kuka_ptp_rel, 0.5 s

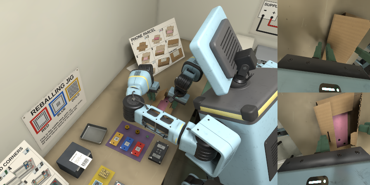R joints 119 13 -98 115 79 -82 -6, 394 15 37, 13 5 -99, 93 33 14, 0. L joints 117 18 -96 77 103 -86 -12, 528 62 32, -23 -8 -97, -91 -33 24, 15. Torso joints 376. Base. Camera -83 732 1017, 51 -47 -72, -67 -74 0

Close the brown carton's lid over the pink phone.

R: PTP_REL {A1 0.20, A2 0.02, A3 0.17, A4 0.03, A5 0.17, A6 -0.14, A7 -0.03}
R: GRIP(0.3)
L: PTP_REL {A1 -0.33, A2 -0.08, A3 0.24, A4 0.04, A5 5.33, A6 -1.48, A7 -0.06}
L: GRIP(16.0)
SET_torso({t1 -1.5})
